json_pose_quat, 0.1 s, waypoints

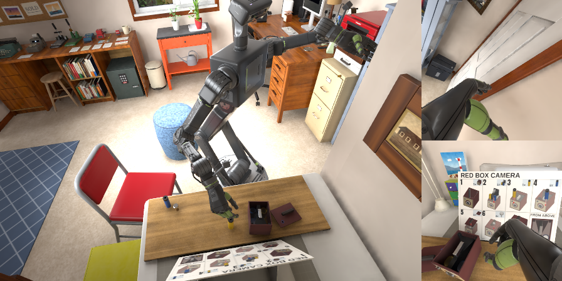R 351 -548 137, 50 34 -80, 57 -82 0, 9, tips 15 30 125, 15 64 125, 6 44 74, -10 41 66, -21 39 60. L 539 124 552, 73 -65 -20, -60 -75 26, 96, tips 15 12 123, 21 -106 124, 4 -106 125, -13 -107 122, -28 -104 102. Base. Camera 578 -901 939, -48 53 -69, 79 61 -8
{"right": {"position": [0.351, -0.548, 0.137], "rotation": [0.093, -0.905, -0.284, -0.303], "gripper": 0.009, "thumb": [0.015, 0.030, 0.125], "index": [0.015, 0.064, 0.125], "middle": [0.006, 0.044, 0.074], "ring": [-0.010, 0.041, 0.066], "little": [-0.021, 0.039, 0.060]}, "left": {"position": [0.539, 0.124, 0.552], "rotation": [0.302, 0.755, -0.177, 0.555], "gripper": 0.096, "thumb": [0.015, 0.012, 0.123], "index": [0.021, -0.106, 0.124], "middle": [0.004, -0.106, 0.125], "ring": [-0.013, -0.107, 0.122], "little": [-0.028, -0.104, 0.102]}, "base": [0.000, 0.000, 0.000]}

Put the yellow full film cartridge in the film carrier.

{"right": {"position": [0.345, -0.552, 0.136], "rotation": [0.074, -0.919, -0.221, -0.317], "gripper": 0.010, "thumb": [0.015, 0.029, 0.125], "index": [0.015, 0.065, 0.126], "middle": [0.007, 0.043, 0.073], "little": [-0.022, 0.039, 0.060]}, "left": {"position": [0.538, 0.124, 0.553], "rotation": [0.303, 0.754, -0.177, 0.555]}}
